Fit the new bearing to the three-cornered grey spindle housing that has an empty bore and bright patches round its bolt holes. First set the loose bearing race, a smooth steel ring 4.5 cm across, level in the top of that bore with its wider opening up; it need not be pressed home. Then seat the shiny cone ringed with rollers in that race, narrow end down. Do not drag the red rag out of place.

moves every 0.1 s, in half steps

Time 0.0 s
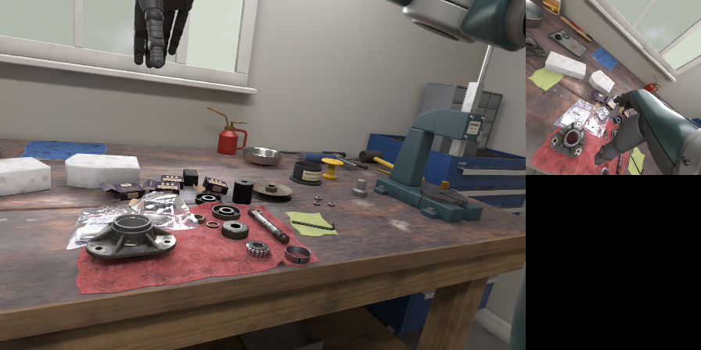C515 R457497377500600500454500589096t515488623i521606624m504606625r487607622l472604602e551466360

R498500496
hold
Ri501500500r500489501l500498501
Ri502500500m501500500r500458494l502476507
Rm502500500r502436467l506446496
Rm502500500r503449447l507439468
Ri501500500r502476456l504462454
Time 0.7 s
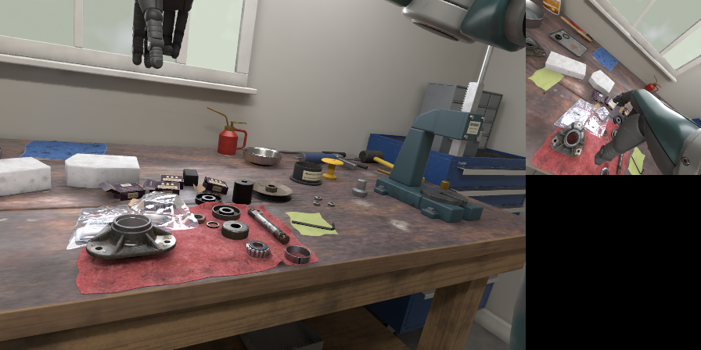C515 R457497377500600500454500589096t515488623i523606624m506606625r489543591l477551598e551466360

Rl502488463
Rl500500483
Ri500498501r500501495l501500494
R507504497500504500500t500506501i500491501m500494500
R521516497500508500500t500511501i500486501m500488500
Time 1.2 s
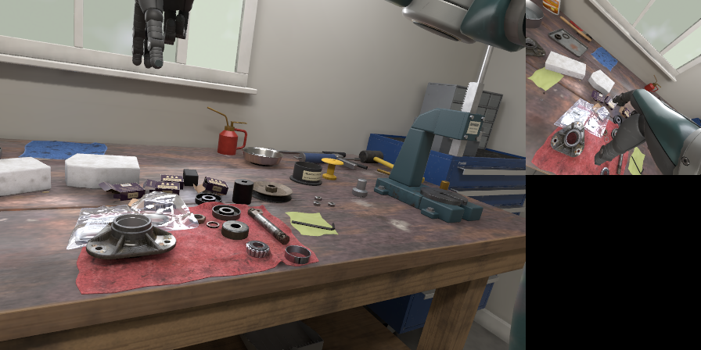C515 R457497377500600500455500589096t515489623i524602625m506605625r490540567l479539560e551466360

R538530501502512499500t500511501i500488500m500488500
R554542503502514499500t500513500i500490499m500488500
R566552501500518500500t500513500i500496500m500488500
R575560502500520500500t500506500i500495500m500490500
R577564501500520500500t500506500i500495500m500495500
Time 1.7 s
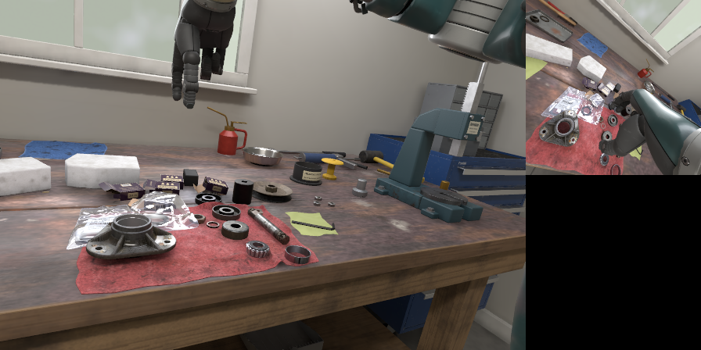C515 R473510379499600501468499595063t515508624i523587625m506585625r490540566l479539559e564471365

R577564501502520499500t500505500i500496500
R577564501501522497500t501517499i500492500m500494499r500500497l500501498
R577562501499522498500t500502500i500498500m500498500r500500499l500501500
R578564503500522500500t500497500i500501500m501500500r500500501l500500501
R578566503502522499500m500503500r500500501
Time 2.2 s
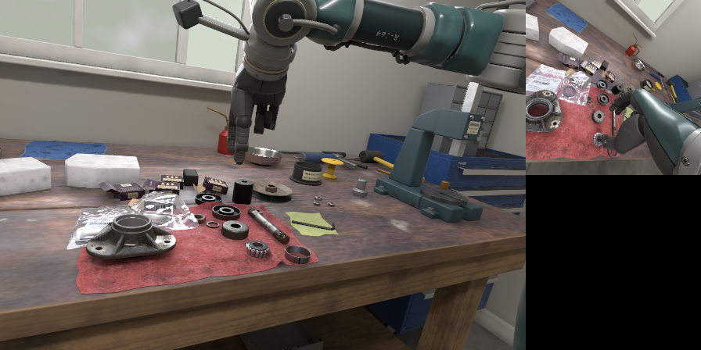C515 R494527380499600501488499599051t515515624i523581625m506581625r490540565l479540559e581479368

R575566502501520497500r500500501
R572566501499520498500
R571568502500520500500
R571572502502518499500
R564568502502516499500
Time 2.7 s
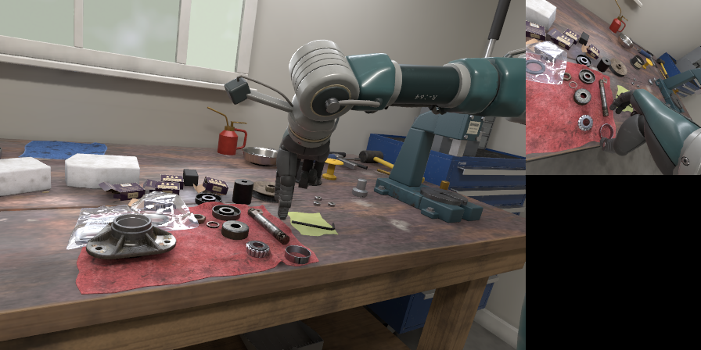C515 R515546382500600502507498600057t515511624i524583625m506583625r490540566l479539560e595488367

R553560501502512499500
R539546500500508500500
R526532500
R514518498
R505506498
